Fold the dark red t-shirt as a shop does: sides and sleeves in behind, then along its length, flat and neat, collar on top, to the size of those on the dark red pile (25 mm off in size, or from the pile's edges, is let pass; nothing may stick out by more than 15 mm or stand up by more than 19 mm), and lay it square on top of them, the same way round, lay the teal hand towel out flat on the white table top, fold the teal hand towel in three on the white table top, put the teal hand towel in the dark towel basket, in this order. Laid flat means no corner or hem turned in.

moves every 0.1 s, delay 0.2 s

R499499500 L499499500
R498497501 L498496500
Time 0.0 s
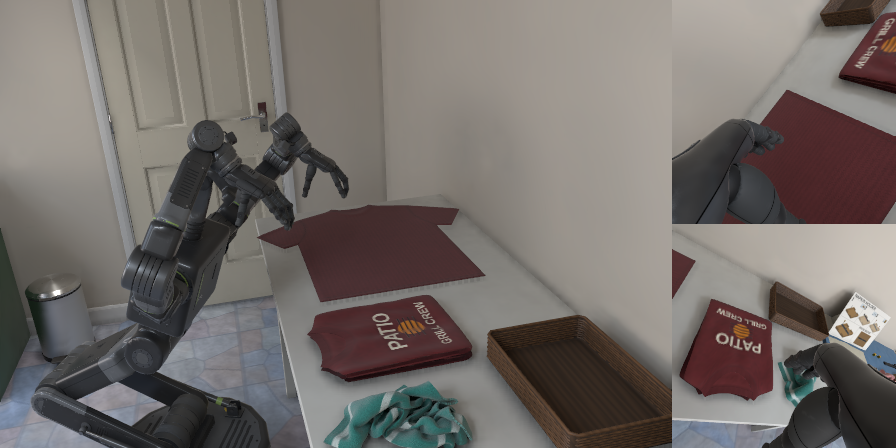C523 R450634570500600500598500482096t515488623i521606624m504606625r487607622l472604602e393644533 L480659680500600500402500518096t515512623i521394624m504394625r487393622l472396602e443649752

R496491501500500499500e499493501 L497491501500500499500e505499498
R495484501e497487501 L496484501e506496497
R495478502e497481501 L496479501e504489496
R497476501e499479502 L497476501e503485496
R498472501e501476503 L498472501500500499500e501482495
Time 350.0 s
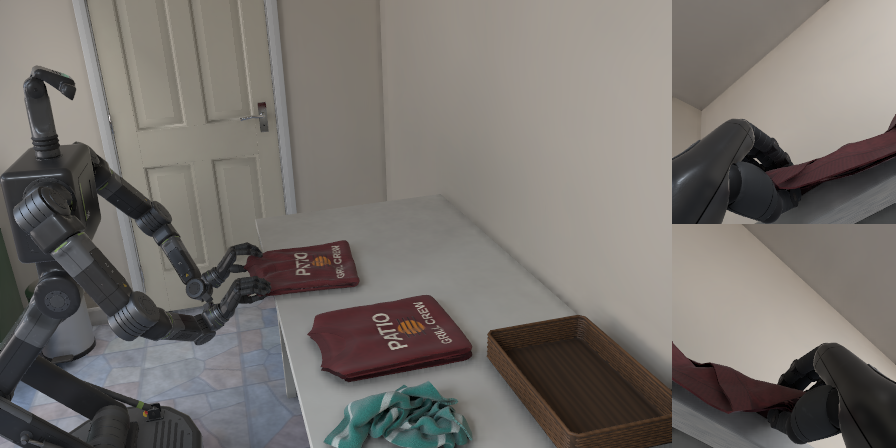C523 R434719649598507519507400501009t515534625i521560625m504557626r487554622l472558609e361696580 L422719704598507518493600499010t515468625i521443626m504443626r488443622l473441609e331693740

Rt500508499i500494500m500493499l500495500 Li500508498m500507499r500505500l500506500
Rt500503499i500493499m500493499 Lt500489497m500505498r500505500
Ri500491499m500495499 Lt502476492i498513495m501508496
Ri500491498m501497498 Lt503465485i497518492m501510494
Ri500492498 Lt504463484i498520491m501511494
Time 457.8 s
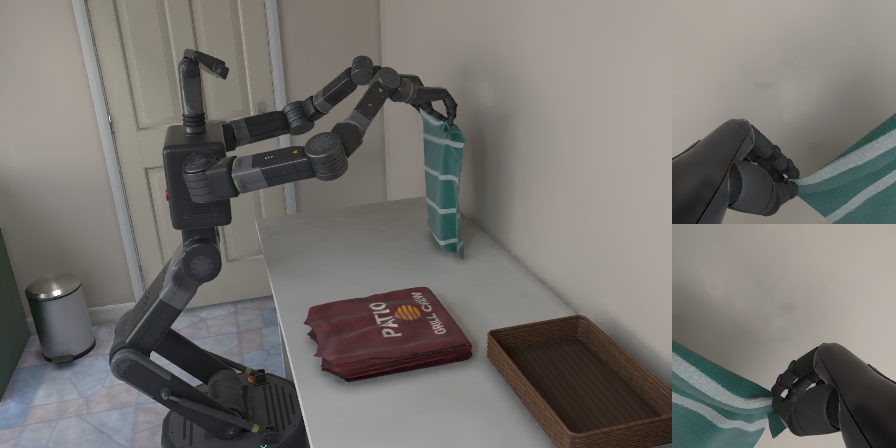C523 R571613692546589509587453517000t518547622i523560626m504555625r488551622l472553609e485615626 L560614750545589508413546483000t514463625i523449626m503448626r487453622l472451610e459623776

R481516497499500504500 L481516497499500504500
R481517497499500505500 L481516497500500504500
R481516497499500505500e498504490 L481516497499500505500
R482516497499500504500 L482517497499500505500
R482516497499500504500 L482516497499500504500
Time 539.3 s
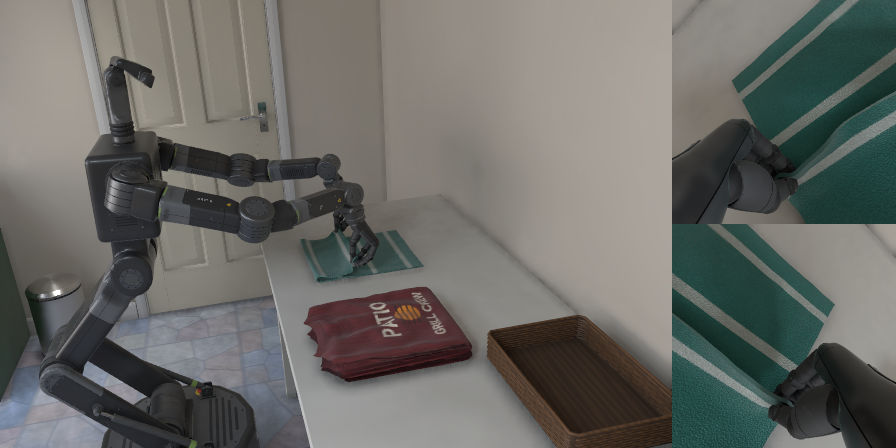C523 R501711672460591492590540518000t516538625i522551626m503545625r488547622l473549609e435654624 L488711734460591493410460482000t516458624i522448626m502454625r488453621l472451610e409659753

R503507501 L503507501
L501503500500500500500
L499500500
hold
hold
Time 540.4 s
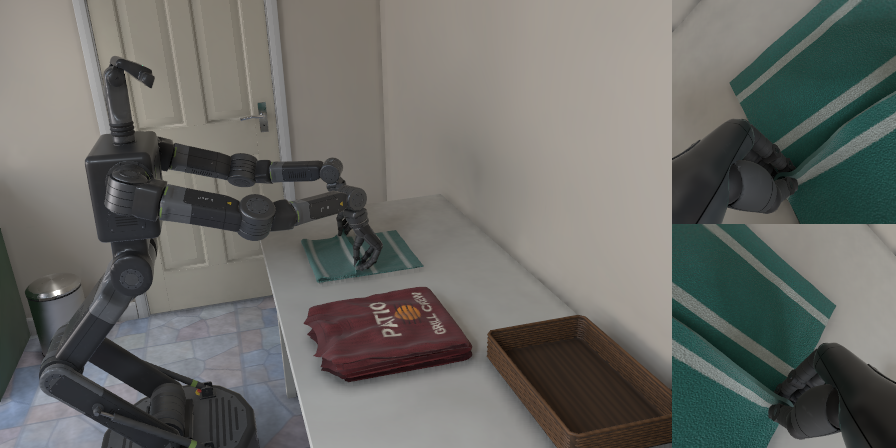C523 R504714673462592493591539517000t516538625i521551626m503546624r488548622l472550609e435654628 L491715735462592492410461483000t516458624i522447626m503453625r488452621l472450610e410658750

R514496502502500490500t500484501i500515499m501514500r501511499l502511499 L514496503502500490500t499519502i499486499m501486500r501492499l502491499
R514493503502500489500t500493500i500507499m501506499l501504499 L513493503502500489500t500507501i500494500m501494500r501494499l501496499
R511490502502500489500t500499500i500502499r501501499 L511490502502500488500t500501500i500499499m500497500
R507487501502500489500i500499500e500500485 L507487501501500489500
R503484500502500490500 L503484500501500490500
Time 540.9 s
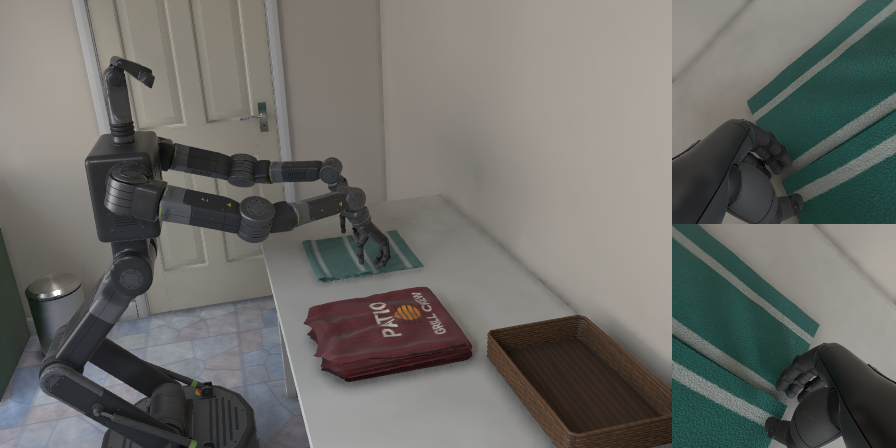C523 R512713674477597496595523519031t515523624i521570625m504570625r487569622l472571609e435655626 L499713736477597496405477481032t515477625i521429626m504431625r487433621l472429609e409659751

R498482499501501492500m500499500 L497482500501500492500
R492484499501501495500 L492484499501500495500e493503517
R486485498501500496500 L487485498501500496500e492503517
R483485497501500496500 L484485497501500496500e491505517
R481486496500500496500 L481487497500500496500
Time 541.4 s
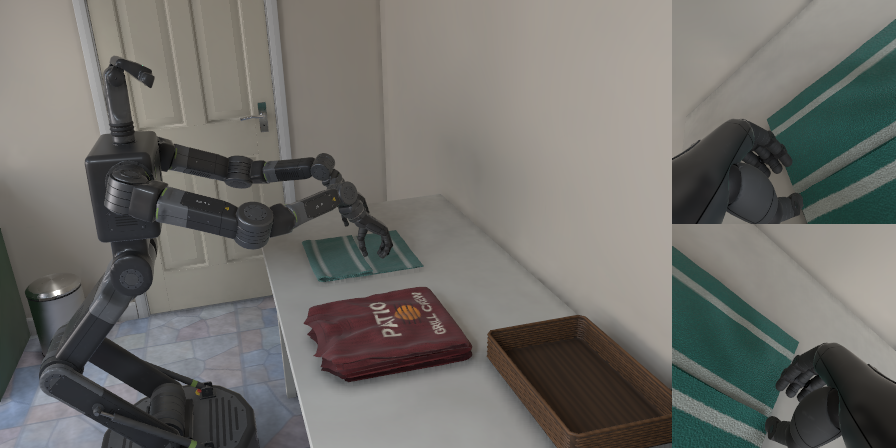C523 R513705674493600500598507519030t515524624i521569625m504569625r488570621l472572609e434656614 L500705737493600499402493481031t515476625i521430625m504430625r488430621l472428609e404662761

R480490497500500497500 L480490497500500497500
R480493497500500498500 L481493497500500498500
R481496497501500498500 L482496497500500498500
R482498497 L482499497
R482500497500500499500 L482499497501500499500
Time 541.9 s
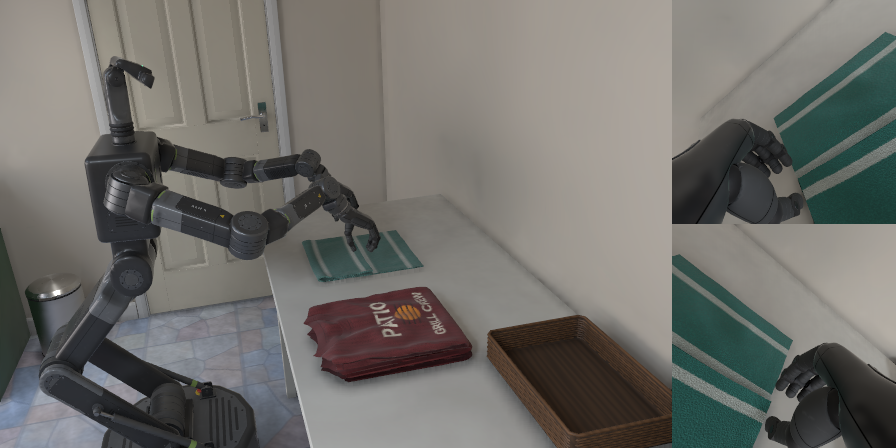C523 R504700673499600500598501519030t515524624i521569625m504569625r488570621l472572609e432657605 L492700735499600500402499481031t515476625i521430625m504430625r488430621l472428609e399665768

R482501497500500499500 L481501497501500499500
R482502497e495502488 L482502497
R482503497 L482503497
R484503497500500499500 L485503497500500499500
R488503498 L488504498
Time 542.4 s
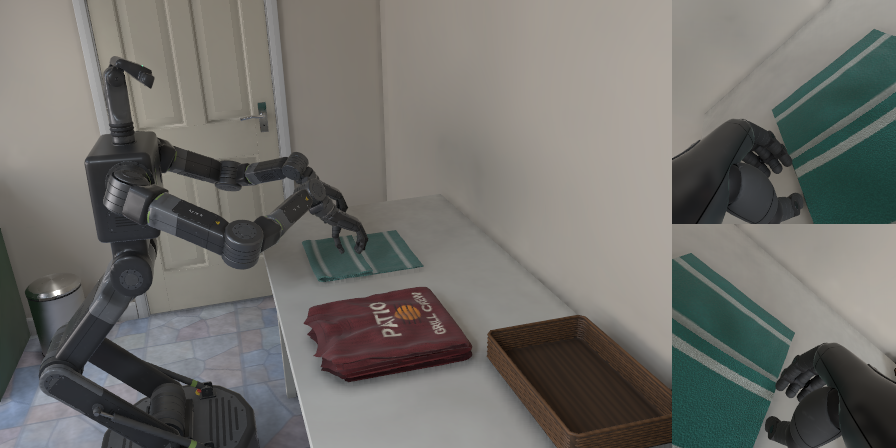C523 R495701671502600501598498519030t515524624i521569625m504569625r488570621l472572609e429660598 L483701733502600500402502481031t515476625i521430625m504430625r488430621l472428609e394669772

R492502499 L491502499
R495501499 L495500500
L498500500
hold
hold
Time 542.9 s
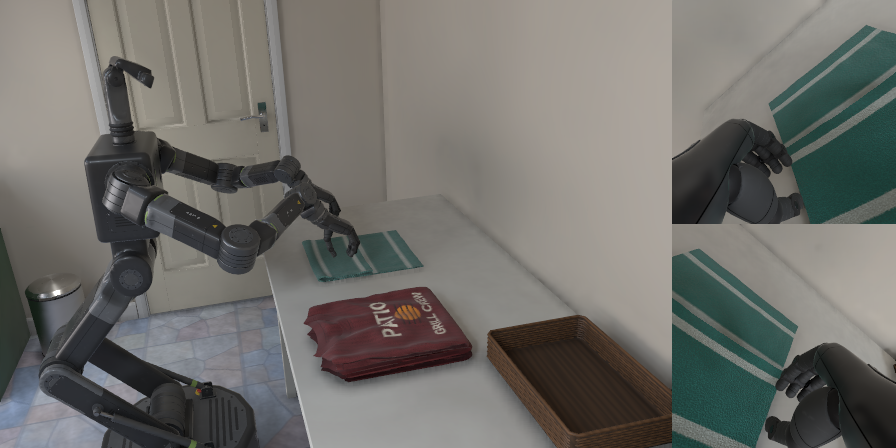C523 R490702670502600501598497519030t515524624i521569625m504569625r488570621l472572609e428661594 L478702732503600501402503481031t515476625i521430625m504430625r488430621l472428609e390672774

R499502501 L499502499
R499505502 L498505498
R498510503 L498510498
R497513503500499500500 L498513497
R496518503 L497518497
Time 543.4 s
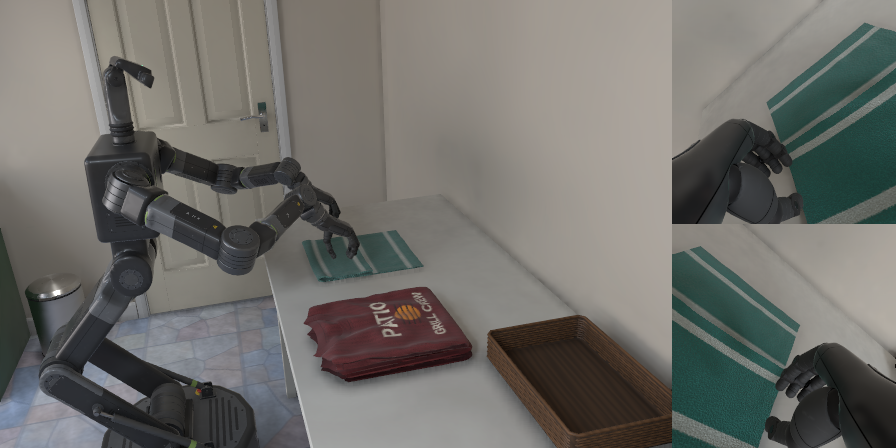C523 R490704670502600501598498518030t515524624i521569625m504569625r488570621l472572609e427662595 L478704732502600501402503481031t515476625i521430625m504430625r488430621l472428609e390672774

R496520503 L497520496
R496518504 L497518496e497505498
R496515504 L497515496
R497511503499500499500 L498511498
R498508502 L499508498
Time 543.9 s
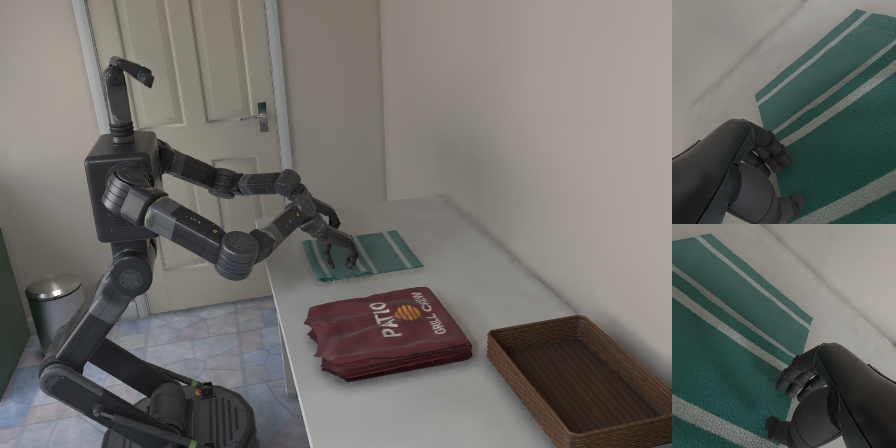C523 R488714672502600501598498519030t515524624i521569625m504569625r488570621l472572609e426666596 L477714730502600501402502481031t515476625i521430625m504430625r488430621l472428609e388676773

L499504499
hold
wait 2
R499500499 L499500500
hold
R499500500 L499501500
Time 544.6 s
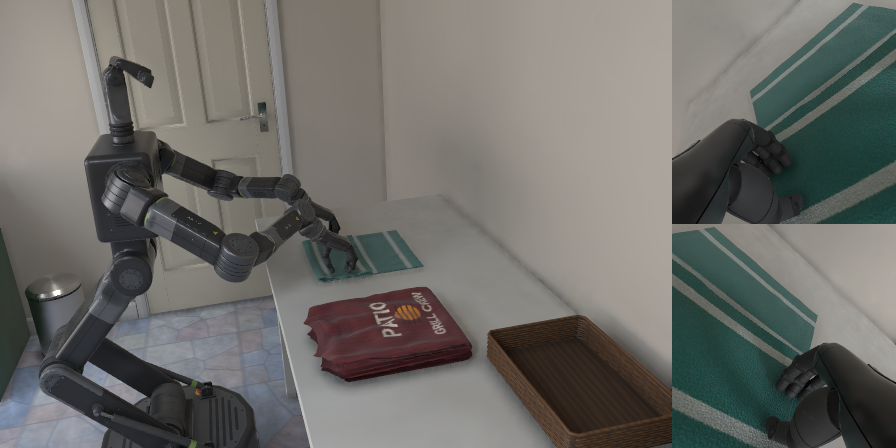C523 R488717673503600500598497519030t515524624i521569625m504569625r488570621l472572609e425668597 L476717729503600501402503481031t515476625i521430625m504430625r488430621l472428609e387677772

R499500500 L499501500
R499501500 L499501500
L499501500
L499502500t500499500
hold
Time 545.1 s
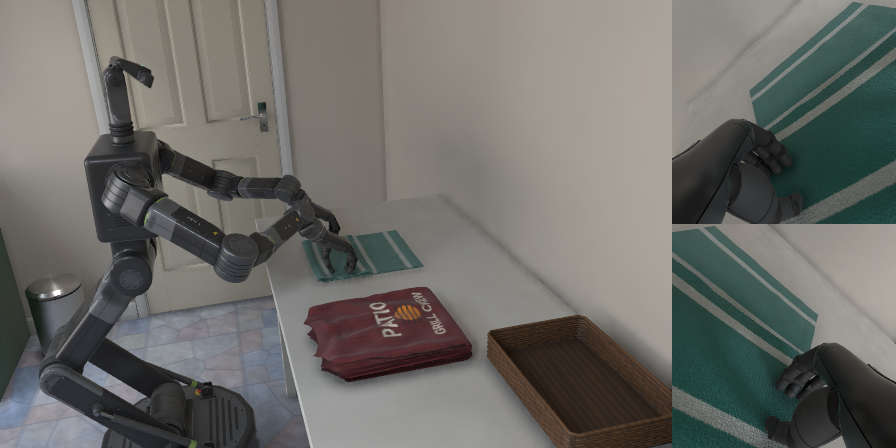C523 R488718673503600500598497519030t515525624i521569625m504569625r488570621l472572609e425668597 L476718730503600500402503481031t515476625i521430625m504431625r488430621l472428609e387677772

hold
R500500500 Li501501501
Lt501499500
R499500500
Rm500501500
Rt500499501m500501501
hold
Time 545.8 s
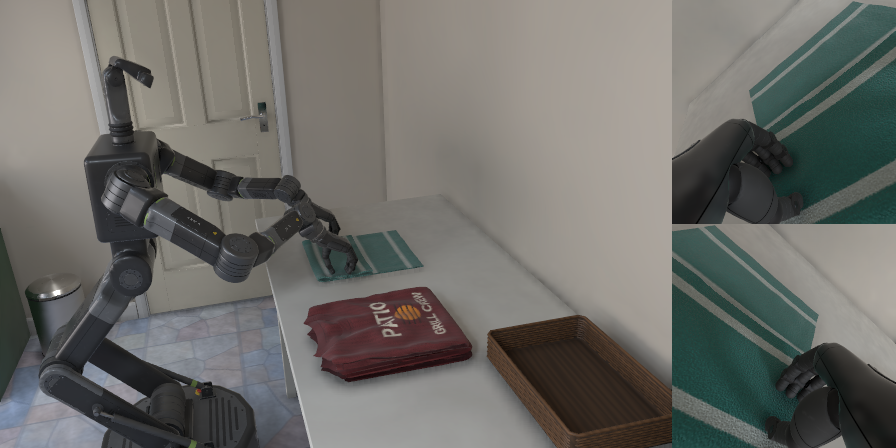C523 R488718673503600500598497519029t515525624i521569625m504569625r488570621l472572609e425669597 L476718730503600500402503481030t515476625i521431626m504431625r488430621l472428609e387678772

hold
Lt500499499i499500499
R497500499t500499500i501501501 L497501499
R495500499 L494501499
R491500498 L490501498
R488500498t500498500 L487500498
R485500497i500499500 L485501498t501502501
R483500497t500497500 L483501498
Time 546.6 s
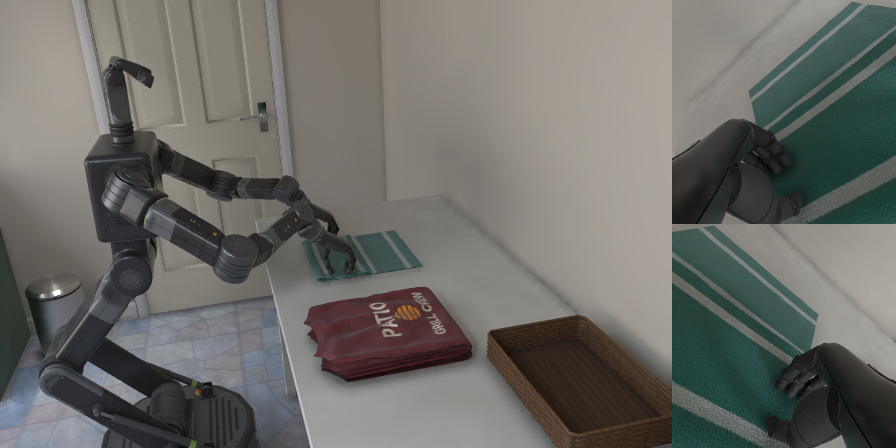C523 R486718673503600500598497519030t515526625i522570626m504570626r488570621l472572609e424669596 L475718729503600500402503481029t515474623i521430625m504430625r488430621l472428609e386678772

R483501497i499499499m501500499 L482501498
R483501497 L482501498t500502501i501501500m500501500
R483500497 L483501498
R483500497 L483501497t500503501
R483500497m499500500 L482502497
